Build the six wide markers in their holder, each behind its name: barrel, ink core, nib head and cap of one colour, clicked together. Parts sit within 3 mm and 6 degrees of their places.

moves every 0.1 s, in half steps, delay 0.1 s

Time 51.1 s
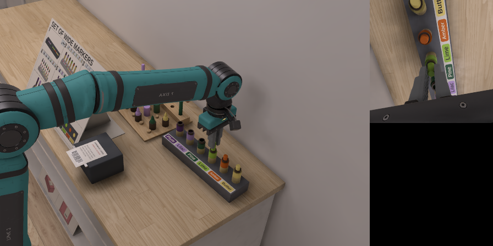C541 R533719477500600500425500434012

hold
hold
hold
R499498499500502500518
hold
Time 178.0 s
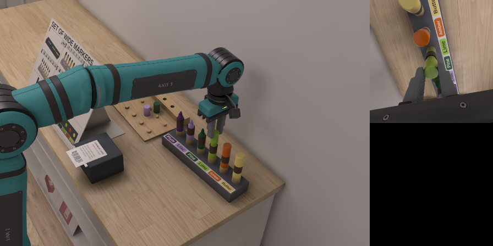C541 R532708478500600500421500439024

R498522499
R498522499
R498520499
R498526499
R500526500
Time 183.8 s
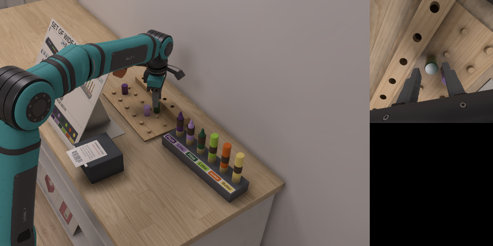C541 R486733545500600500484500401038

hold
hold
R500498498500500500462
R500498498
hold
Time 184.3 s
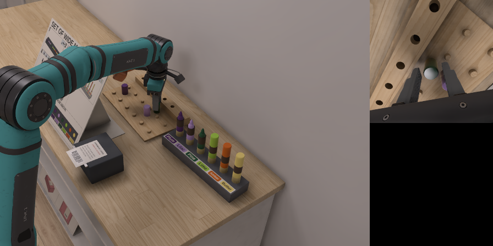C541 R486735545500600500484500401024

hold
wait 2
R500468498
R501436496
R508396487
R516374473500502500500
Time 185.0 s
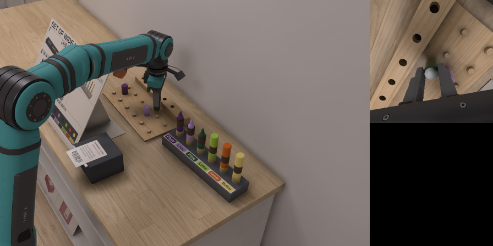C541 R487728545500600500484500401024

R529370453500508500500
R539380433500516500500
R556402413500526500500
R565422397500534498500
R570444389500542498500
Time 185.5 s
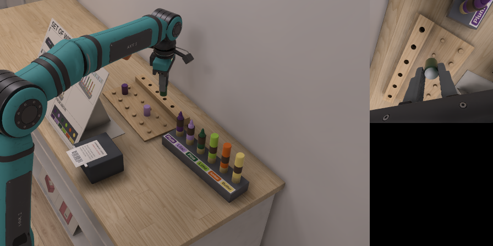C541 R495705532500600500472500404024

R571456387499546498500
R572464387500548500500
R573468387500548500500
R572470384500548500500
R572470381499546498500
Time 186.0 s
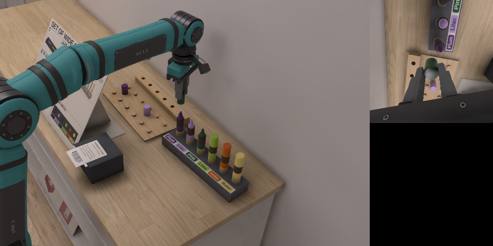C541 R510698509500600501443500418024

R575478381499542498500
R573490387499534498500
R558510409499522499500
R539526435
R521524465
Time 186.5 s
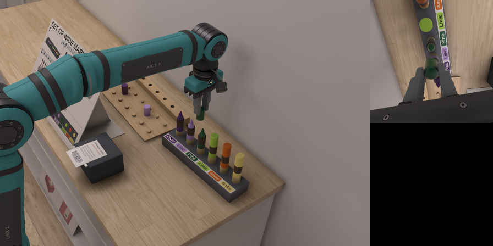C541 R523698489500600501426500433024

hold
R501504496
hold
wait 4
R497498500
hold
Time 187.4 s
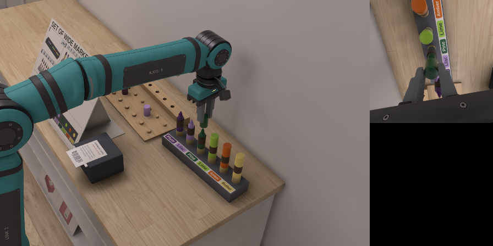C541 R524700487500600500426500433024

hold
R497512500
R497524500
R497534500
R497534500
R499530499
